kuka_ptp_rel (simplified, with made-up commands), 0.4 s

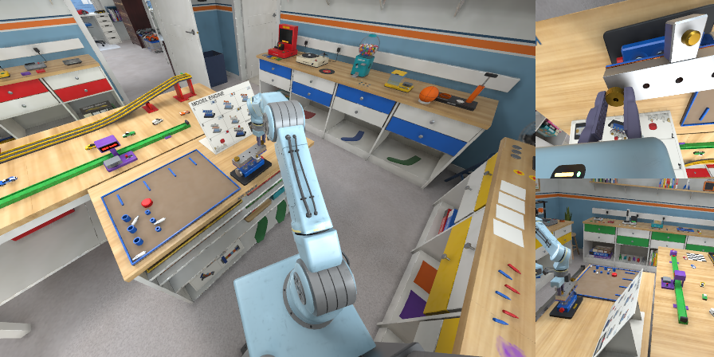R joints 6 53 1 63 -23 77 -54, 712 -66 142, 0 0 -100, -45 89 0, 23. Torso joints 470. Base. Camera 13 157 695, 62 -24 -75, -35 -93 0

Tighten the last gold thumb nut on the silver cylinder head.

PTP_REL {A1 -5.00, A2 2.28, A3 -11.09, A4 -3.98, A5 8.83, A6 3.26, A7 41.93}
GRIP(17.3)
